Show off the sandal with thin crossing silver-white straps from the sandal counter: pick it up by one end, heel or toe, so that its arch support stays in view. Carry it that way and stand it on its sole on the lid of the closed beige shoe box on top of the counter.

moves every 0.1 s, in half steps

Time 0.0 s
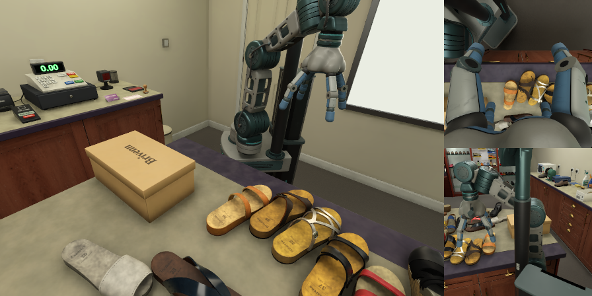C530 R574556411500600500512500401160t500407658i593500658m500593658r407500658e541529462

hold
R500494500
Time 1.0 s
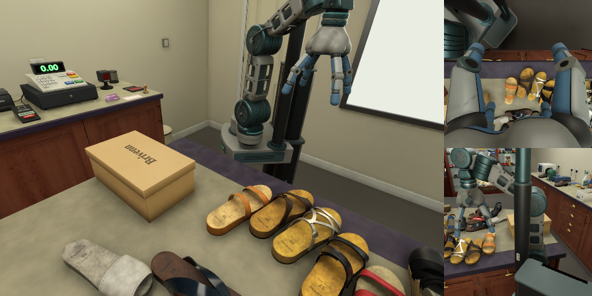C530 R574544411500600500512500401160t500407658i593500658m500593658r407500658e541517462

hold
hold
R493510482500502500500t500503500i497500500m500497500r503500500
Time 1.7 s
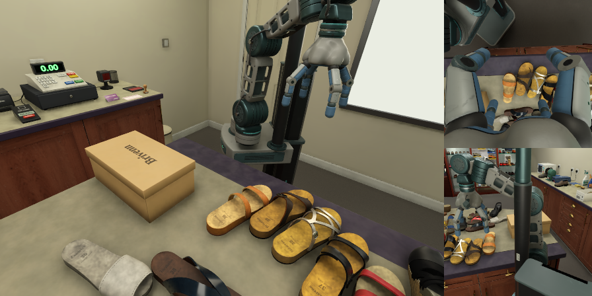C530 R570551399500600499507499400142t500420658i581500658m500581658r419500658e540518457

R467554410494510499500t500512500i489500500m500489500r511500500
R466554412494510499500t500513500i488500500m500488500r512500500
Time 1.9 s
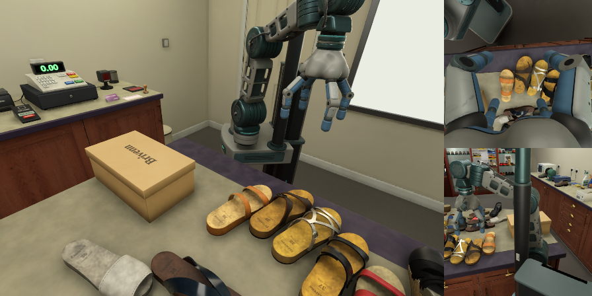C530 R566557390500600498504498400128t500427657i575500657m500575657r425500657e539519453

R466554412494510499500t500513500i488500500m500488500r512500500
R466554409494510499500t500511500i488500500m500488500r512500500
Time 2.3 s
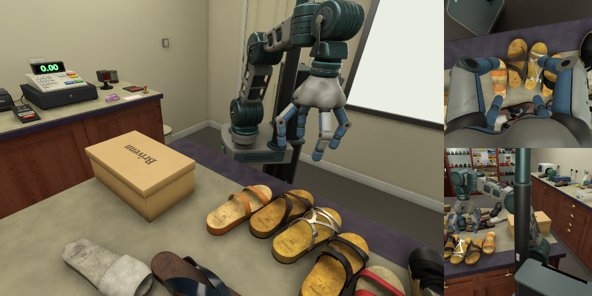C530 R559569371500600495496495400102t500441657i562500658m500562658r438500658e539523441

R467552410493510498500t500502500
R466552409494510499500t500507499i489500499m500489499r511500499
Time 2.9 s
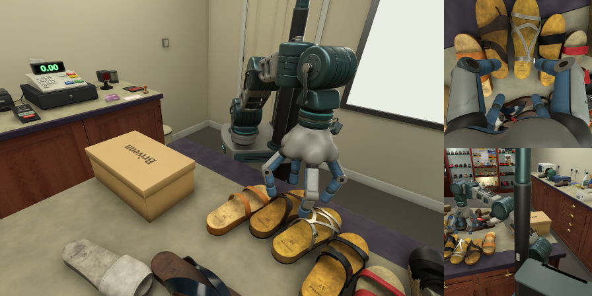C530 R549585346500600491486492401093t500444657i556500657m500556657r444500657e537538418

R482526447496506501500
R490512469
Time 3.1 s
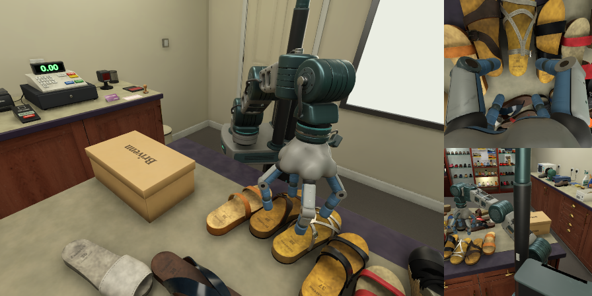C530 R546590338500600490483490402096t500442657i558500657m500558657r442500657e537544413

hold
hold
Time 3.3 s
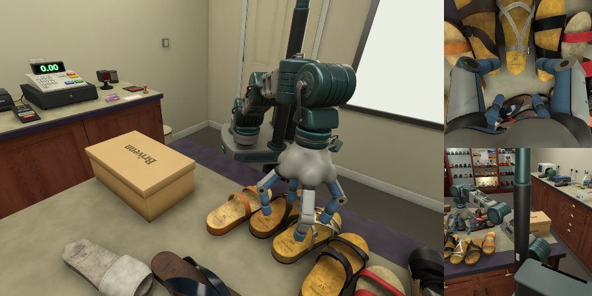C530 R546590336499599490483490402097t500442657i558500657m500558657r442500657e538546412

R500496500499500498500
hold
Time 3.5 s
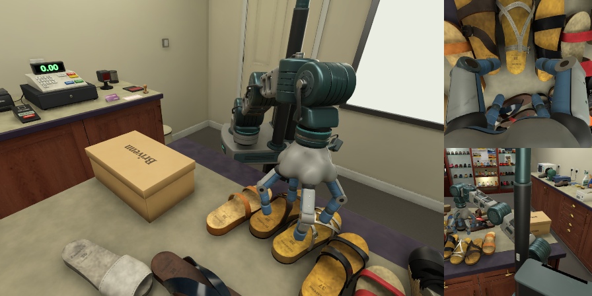C530 R546590336500599489483489402097t500442657i558500657m500558657r442500657e538545412

hold
hold
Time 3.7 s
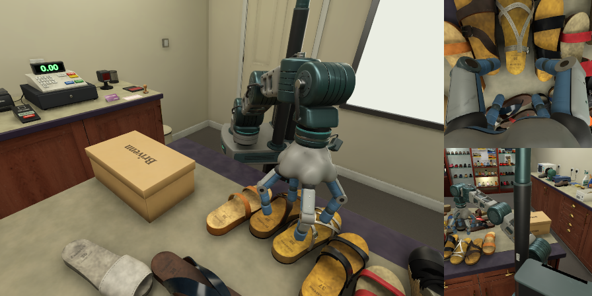C530 R546590336500599489483489402097t500442657i558500657m500558657r442500657e538545412

R493520495503502500500
R488542492506504501500
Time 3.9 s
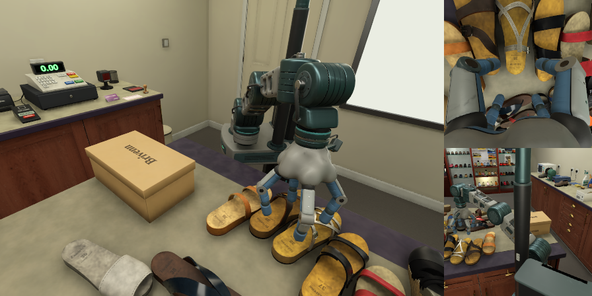C530 R546590336500599489483489402097t500442657i558500657m500558657r442500657e538546412

R483568486507506502500
R482580484506506501500
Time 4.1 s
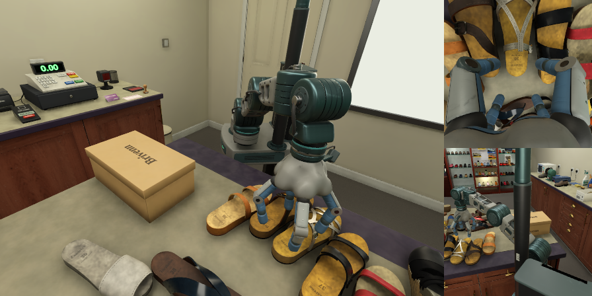C530 R545596335500600492481492402097t500442657i558500657m500558657r442500657e536550409

R484576487504504499500
R493560495
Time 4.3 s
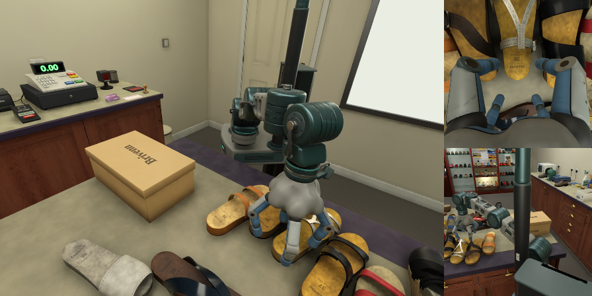C530 R542605333499600494479494402097t500442657i558500657m500558657r442500657e534556406

R500542503
R498532501
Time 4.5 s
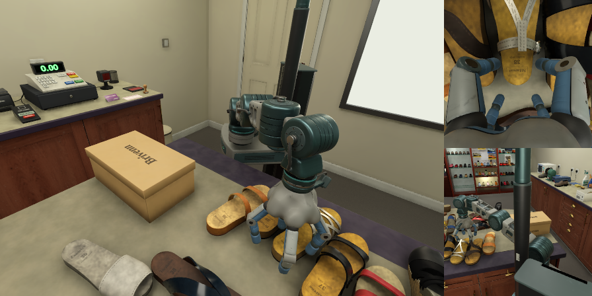C530 R542611333499600494479494402096t500442657i558500657m500558657r442500657e531561405

R500528503e495518491
R503524503e498516491
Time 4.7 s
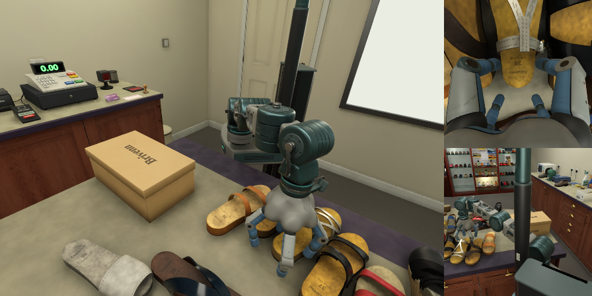C530 R542613333499600494479494402096t500443657i558500657m500558657r442500657e530563404

R504516502e495514497
hold
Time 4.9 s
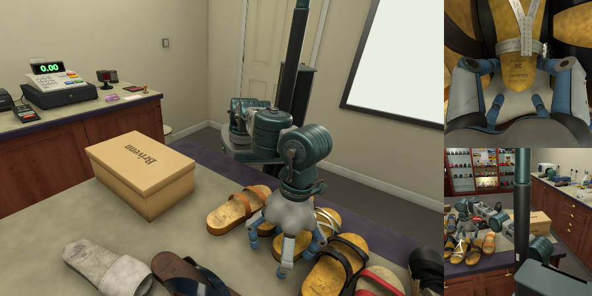C530 R542616333499600495479495402095t500443657i558500657m500558657r442500657e530564403

R500500500
Rt500498500
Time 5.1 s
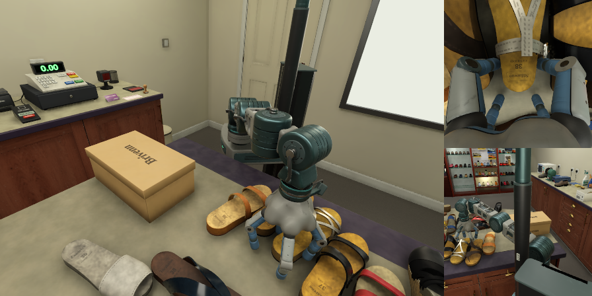C530 R542616334499600495479495402096t500443657i558500657m500558657r442500657e529564403

Rt500498501
hold
R500498500
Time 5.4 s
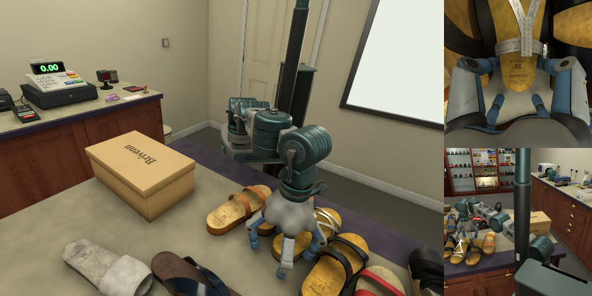C530 R542616333499600495479495402098t500441658i558500657m500558657r442500657e529564403

R499498498
Rt500501499
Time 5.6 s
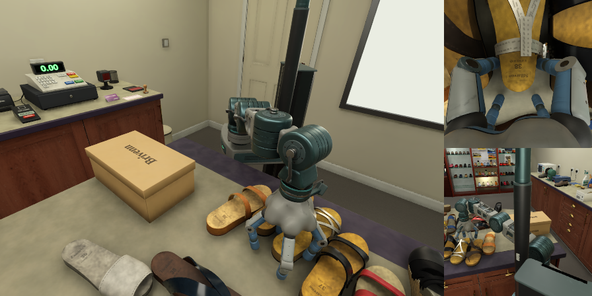C530 R542616333499600494479494402098t500440658i558500657m500558657r442500657e529564403

R500498500
hold
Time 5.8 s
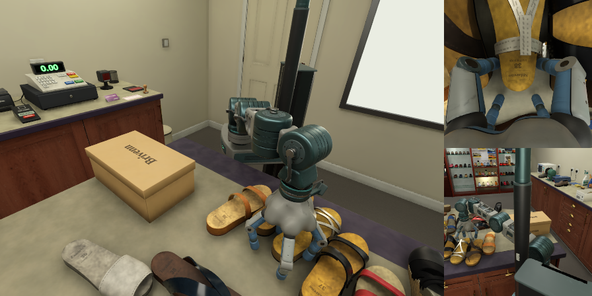C530 R542616333499600494479494402097t500442657i558500657m500558657r442500657e529564403

hold
Rt500512500i488500500m500488500r512500500
hold
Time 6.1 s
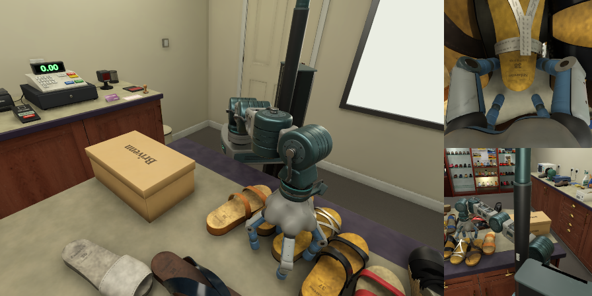C530 R542616333499600494479494402093t500444657i556500657m500556657r444500657e529564403

Rt500512500i488500500m500488500r512500500
Rt500498500i502500500m500488500r512500500
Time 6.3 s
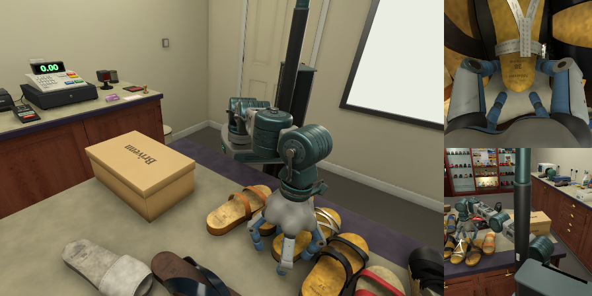C530 R542616333499600494479494402079t500449658i553500658m500547657r453500657e530564403

Rm500488500r512500500
Rm500488500r512500500
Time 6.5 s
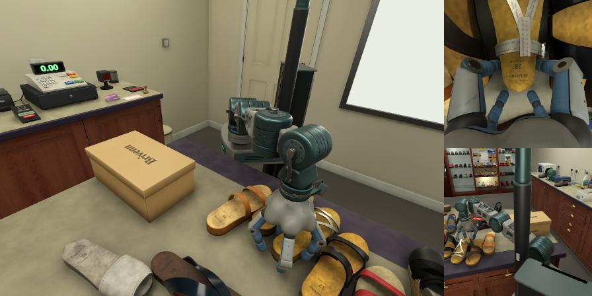C530 R542616333499600494479494402075t500448658i554500658m500542657r458500657e529564403

Rm500488500r512500500
Rm500488500r512500500
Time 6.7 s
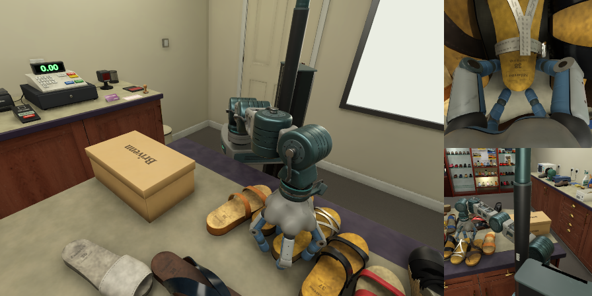C530 R542616333499600494479494402068t500446657i555500658m500533657r467500657e529564403

Rm500488500r512500500
Rt500506499i492500499m500495498r505500498
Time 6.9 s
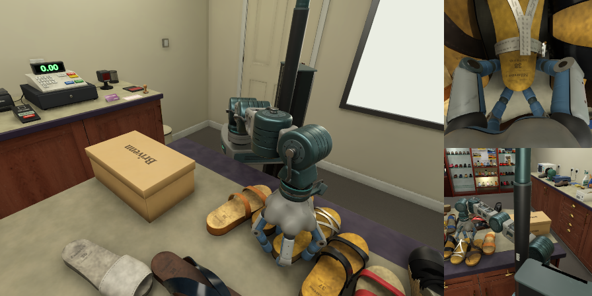C530 R542616333499600494479494402061t500446657i556500658m500526657r474500657e529564403

Rt500516497i475500495m500484491r516500491
Rt500526493i462500489m500472482r527500482
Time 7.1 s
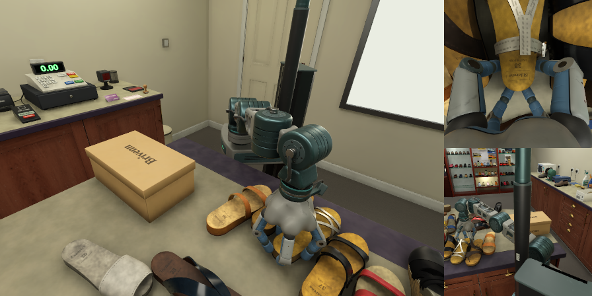C530 R542616333499600494479494402057t500448657i553500657m500525656r476500656e529564403

Rt500527493i460500487m500469480r530500481
hold
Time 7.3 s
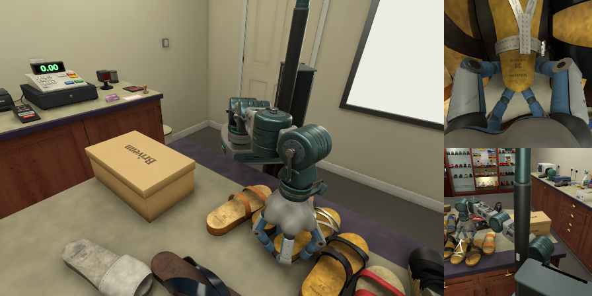C530 R542616333500600494479494402052t500452656i549500657m500523655r478500655e529564403

Rt500523494
hold
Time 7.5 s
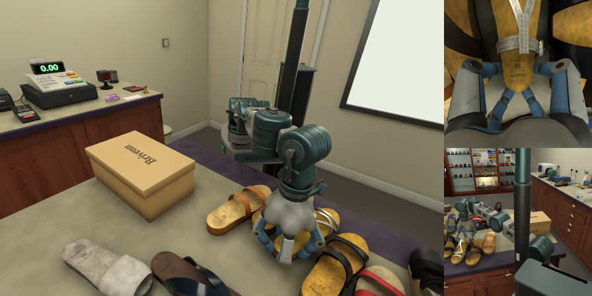C530 R542616333500600494479494402048t500455656i546500656m500522654r478500654e529564403

Ri467501488
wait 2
R501500502
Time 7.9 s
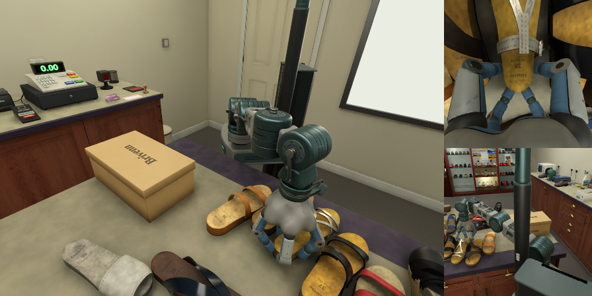C530 R542616333499600494479494402048t500455656i546500656m500522654r479500654e529564403

Ri467501488m499472482r527501483
Ri467502488m498472482r527501483
Ri467502488m498472483r527502483
Ri467502488m498472483r527502483
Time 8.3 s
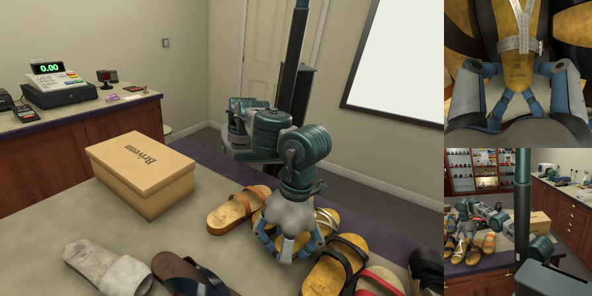C530 R542616333500600494479494402048t500455656i546500656m500522654r479500654e529564403

R501496502i467502488m498472483r527502483
R503480503i467502488m498472483r527502484
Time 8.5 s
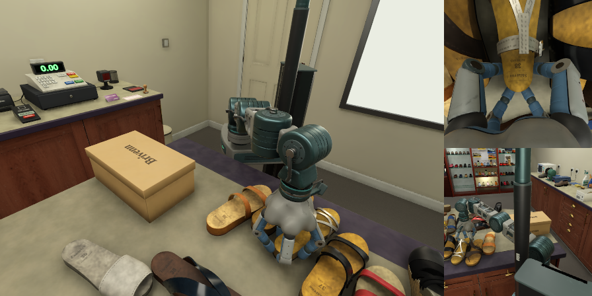C530 R542616333500600494479494402048t500455656i546500656m500522654r479500654e529564404

R505460503498500501500i467503488m497472483r527502484
R507444505496498501500i467503488m497472483r527503484
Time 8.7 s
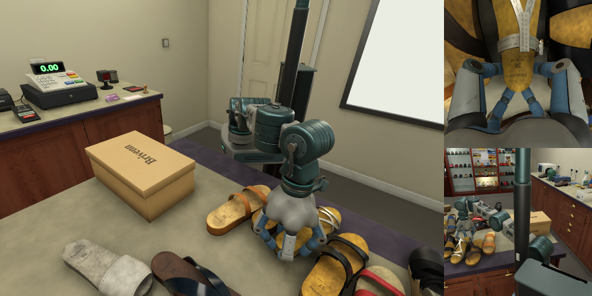C530 R543612334499600494479494402048t500455656i546500656m500522654r479500654e531561404

R508436509i467503488m497472483r527503484
R516426516497500500500i467503488m497472483r527503484
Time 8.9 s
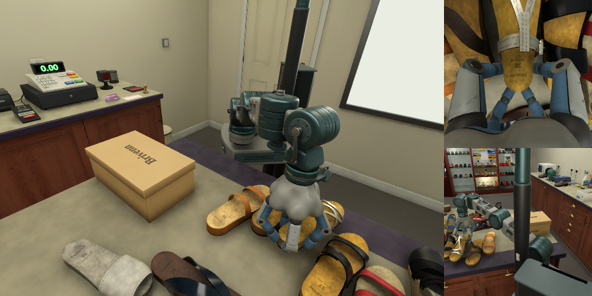C530 R543607334499600492480492402048t500455656i546500656m500522654r479500654e532556406

R523416525496502498500t500519494i467503488m497472483r527503484
R508412540496504498500i467503488m497472483r527503484
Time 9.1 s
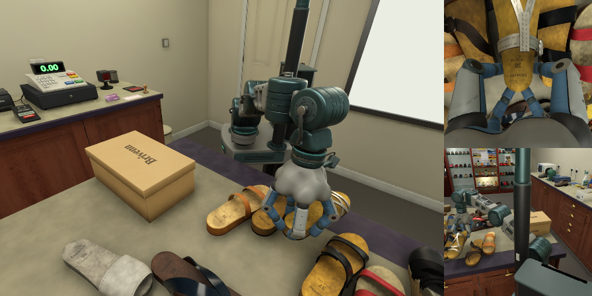C530 R546597336499600491479491403048t500455656i546500656m500522654r479500654e534549410

R478416555497506500500i467504488m497472483r527503484
R447434562500514500500i467504488m497472483r527503484
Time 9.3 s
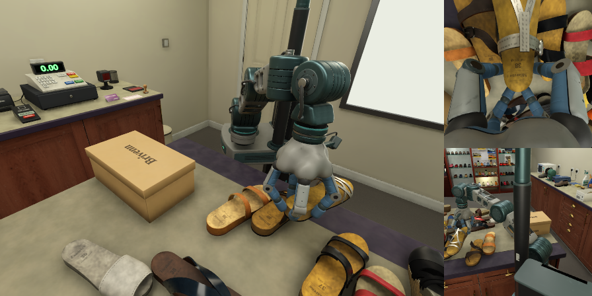C530 R545588341499599489477489403047t500455656i546500656m500522654r479500654e533541415

R427454566502520499500i467504488m497472483r527503484
R416470567503522497500i467504488m496472483r527504484
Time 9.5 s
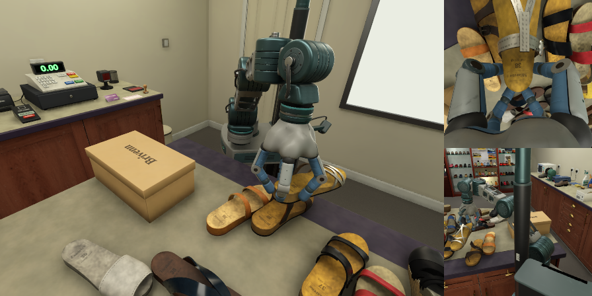C530 R539583346498599489472489405047t500455656i546500656m500522654r479500654e527536421

R410476567503524497500i467504488m496472483r527504484
R409482565503524497500i467504488m496472483r527504484
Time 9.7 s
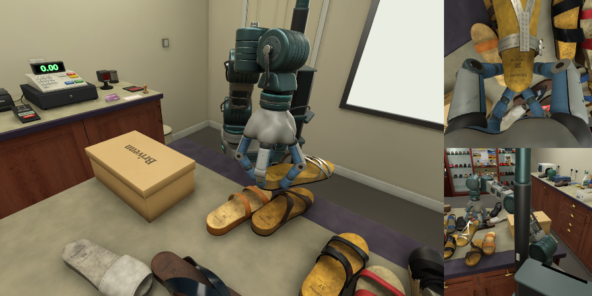C530 R530580353497599489465489407047t500455656i546500656m500522654r479500654e520532427

R407486564503524497500i467504488m496471483r527504484e445472553
R403492562503526497500i467504488m496471483r527504484e446478548
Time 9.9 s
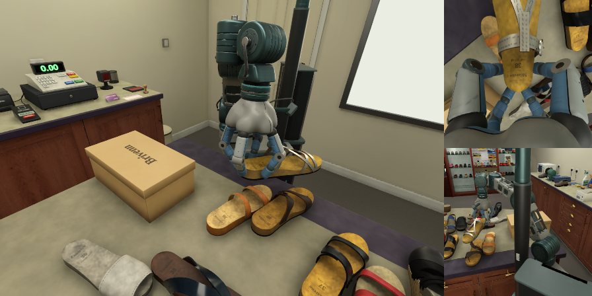C530 R521577359497599490457489411047t500455656i546500656m500522654r479500654e514529432

R402498558503530497500i468505488m496471483r527504484e443484544
R399502557503532497500t500518494i468505487m496471482r527504483e442490543
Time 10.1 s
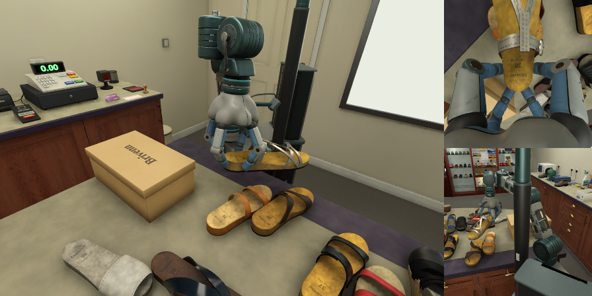C530 R508576366496599491446490417047t500455656i546500656m500522654r479500654e508528437

R399504557503532497500i468505488m496471482r527504483e445492540
R401504556503532497500i468505488m496471482r527504484e448494541
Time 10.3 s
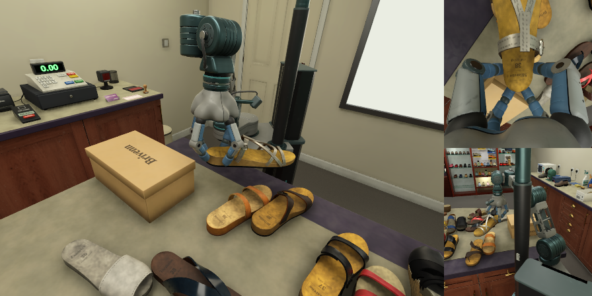C530 R498576372495600492436490424047t500455656i547500656m500522654r479500654e502527441

R401504553503532497500i468505488m496471482r527505484e452494540
R401502553503530497500i468505488m496471482r527505484
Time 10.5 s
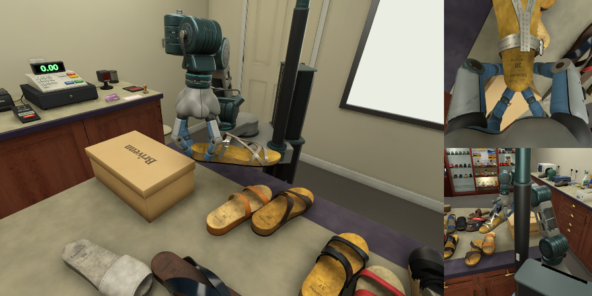C530 R487577378495600493428491432047t500455655i547500656m500522654r479500654e496526445

R403500552503530497500i468505488m495471482r527505484
R403500552502532499500i468505488m495471482r527505483
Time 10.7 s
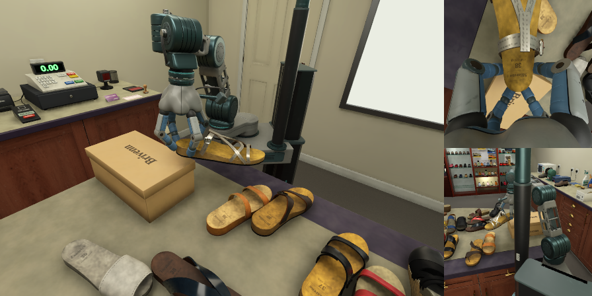C530 R477576383495600494420493440047t500455655i547500656m500522654r479500654e492526449

R401502553502532499500t500517495i468506488m495471482r527505483
R401502553502530499500i468506488m495471482r527505484
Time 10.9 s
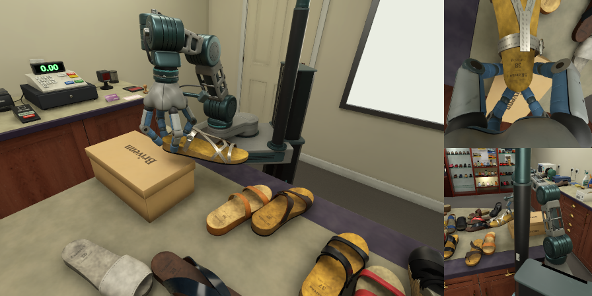C530 R466577389494600496414493450047t500455656i546500656m500522654r479500654e488526453

R403500552502530499500i469506488m495471482r527505484
R404498551502532499500i469506488m495471482r527505484
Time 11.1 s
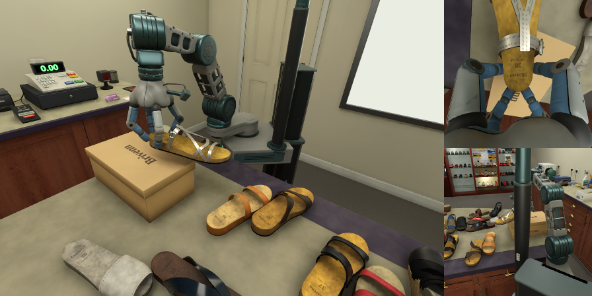C530 R456577394494600497409494459047t500455656i546500656m500522654r479500654e485525456

R403498552500532500500i469506488m495471482r527505484
R404498551500530500500i469506488m495471482r527505484
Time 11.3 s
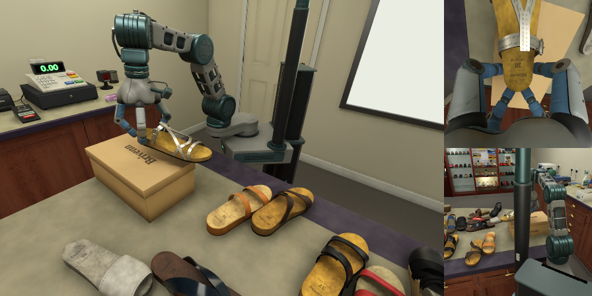C530 R448577399495600498405494468047t500455656i546500656m500522654r479500654e482525458

R406500549500528500500i469506488m495471481r527506483
R424502540500522500500i469506488m495470481r527506483
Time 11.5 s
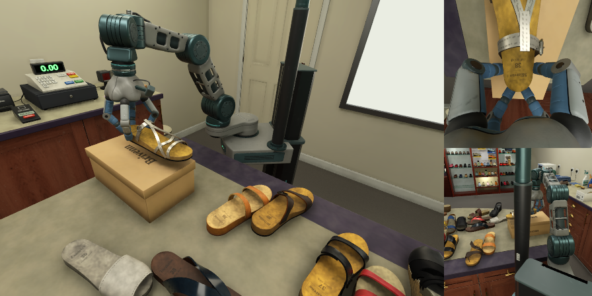C530 R436577405495600499402494481047t500455656i546500656m500522654r479500654e479526460

R440506531500516500500i469506488m495470481r527506483
R454512523i469507488m495470481r527506483
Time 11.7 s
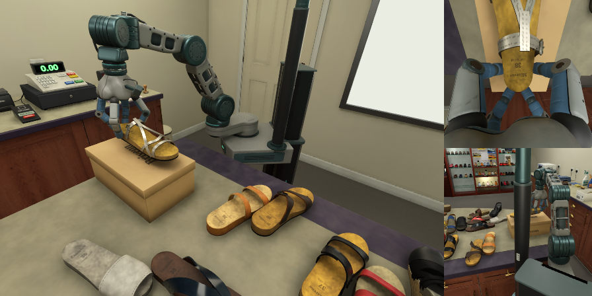C530 R429578409495600499401495487047t500455656i546500656m500522654r479500654e476527461

R464520519i469507488m494470481r527506483
R476526512i470507488m494470481r527506483
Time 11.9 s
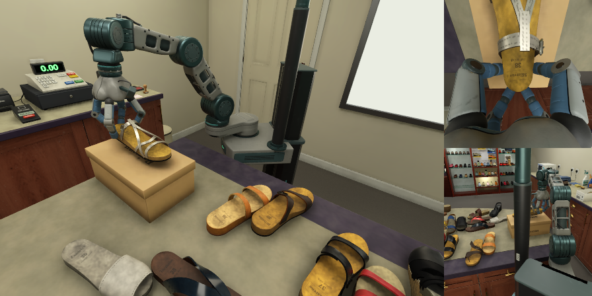C530 R425580411494600500401494488047t500455656i546500656m500522654r479500654e472529462

R488530507i470507488m494470481r527506483
R497522503499500498500t499516495i470507488m494470481r527506483
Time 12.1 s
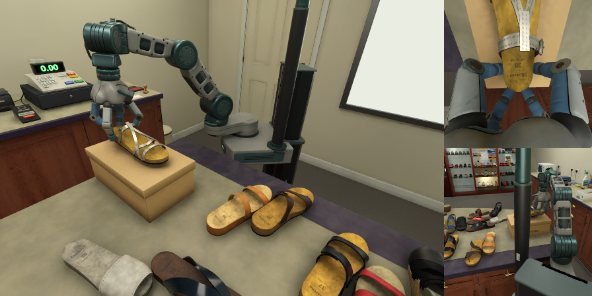C530 R423583412494600500401494488047t500455656i546500656m500522654r479500654e468531462

Ri470507488m494470481r527506483
Ri470507488m494470481r527506483
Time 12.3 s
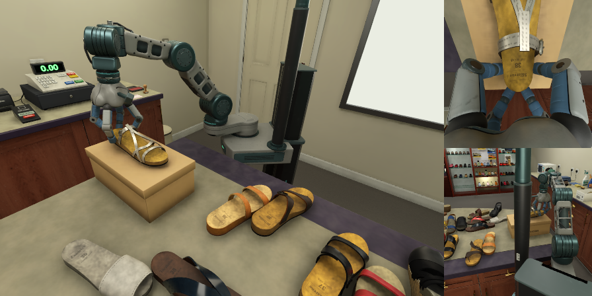C530 R423584412494600499401494488047t500455655i546500656m500521654r479500654e467532462

Ri470507489m494470482r527506484
Ri470507489m494470481r527507483
Ri471507489m494470481r527507483
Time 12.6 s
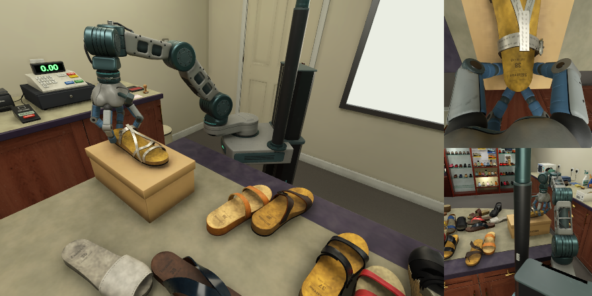C530 R423584412494600499401494488047t500455655i546500656m500521654r479500654e467532462

R501502502499500498500i471508489m494470481r527507483
Ri471508489m494470481r527507483
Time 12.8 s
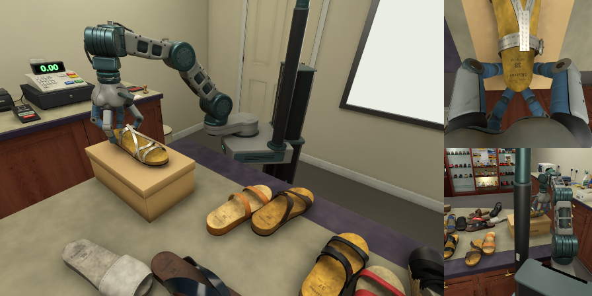C530 R423584412494600499401494488047t500455655i546500656m500521654r479500654e467532462

R501502502i471508489m494470481r528507483
Ri471508489m493470481r528507483
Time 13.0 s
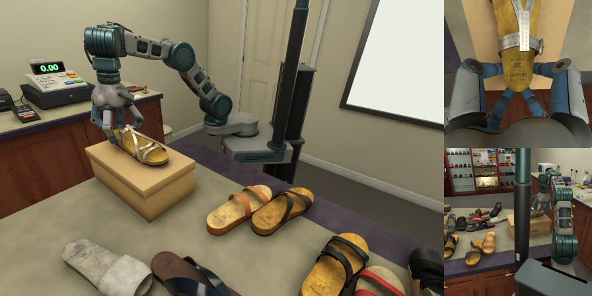C530 R423584412495600499401494488047t500455655i546500656m500521654r479500654e467532462

Ri471508489m493470481r528507483
Ri471508489m493470481r528507483
R501502502i471508489m493470481r528507483
